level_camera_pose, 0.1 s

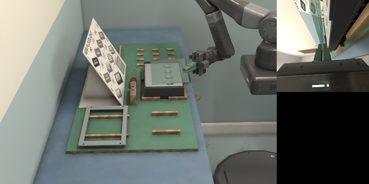R 191 848 1716, -71 3 -70, 5 100 0, 3. Base. Camera 932, -1 49 87, 100 3 0
R548712679429503430505600500003 B500500500

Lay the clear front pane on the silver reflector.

R548712679429503430505600500000
